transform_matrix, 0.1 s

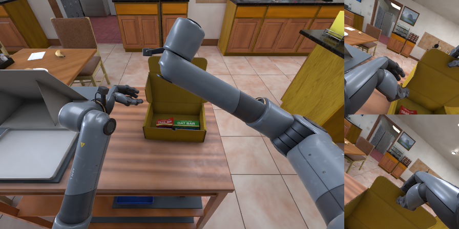R 666 -2 1137, 40 3 -91, 91 4 40, 0, tips 17 38 123, 24 53 125, 6 52 123, -13 50 121. L 588 131 1034, 42 -78 -47, -88 -47 -2, 32, tips 17 -22 123, 26 -71 125, 6 -71 125, -15 -71 121. Base. Head 0 45. Camera 131 0 1398, 71 0 -71, 0 -100 0
right matrix: -0.046 0.914 0.404 0.666 0.999 0.036 0.031 -0.002 0.014 0.405 -0.914 1.137; gripper: 0.000; thumb: 0.017 0.038 0.123; index: 0.024 0.053 0.125; middle: 0.006 0.052 0.123; ring: -0.013 0.050 0.121
left matrix: 0.207 -0.882 0.422 0.588 -0.418 -0.470 -0.777 0.131 0.884 -0.016 -0.466 1.034; gripper: 0.032; thumb: 0.017 -0.022 0.123; index: 0.026 -0.071 0.125; middle: 0.006 -0.071 0.125; ring: -0.015 -0.071 0.121
base: 0.000 0.000 0.000
head: 0.000 0.785

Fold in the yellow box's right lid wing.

right matrix: -0.044 0.914 0.404 0.666 0.999 0.036 0.028 -0.002 0.011 0.404 -0.915 1.138; thumb: 0.017 0.037 0.123; index: 0.024 0.054 0.125; middle: 0.006 0.053 0.123; ring: -0.013 0.051 0.121
left matrix: 0.186 -0.892 0.413 0.591 -0.509 -0.447 -0.736 0.140 0.840 -0.073 -0.537 1.051; gripper: 0.024; thumb: 0.017 -0.027 0.123; index: 0.026 -0.068 0.124; middle: 0.006 -0.069 0.125; ring: -0.015 -0.068 0.121
